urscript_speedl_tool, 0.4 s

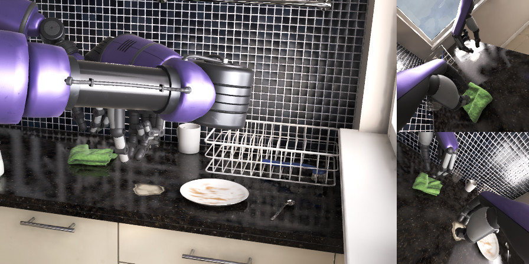R -180 503 1506, 0 100 0, 43 0 90, 24, tips 26 56 217, 41 107 219, 11 107 219, -17 70 116, -38 69 104. L -349 490 1761, 2 100 -1, -92 2 39, 21, tips 26 -58 217, 41 -105 219, 11 -106 219, -17 -70 116, -37 -69 104. Camera 614, 1 27 96, 100 -4 0

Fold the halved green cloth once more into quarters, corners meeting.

speedl(in_tool([0.000, 0.000, 0.000, 0.00, 0.00, 0.00]), a=5) # right
rq_move(217) # right
set_thumb([0.000, 0.000, 0.000]) # right
set_index([0.000, 0.000, 0.000]) # right
set_middle([0.000, 0.000, 0.000]) # right
set_ring([0.000, 0.000, 0.000]) # right
set_little([0.000, 0.000, 0.000]) # right
speedl(in_tool([0.004, 0.017, 0.018, 0.04, -0.02, -0.13]), a=5) # left
rq_move(210) # left
set_thumb([0.000, 0.013, 0.000]) # left
set_index([0.000, -0.013, 0.001]) # left
set_middle([0.000, -0.013, 0.000]) # left
set_ring([0.000, 0.000, 0.000]) # left
set_little([0.000, 0.000, 0.000]) # left
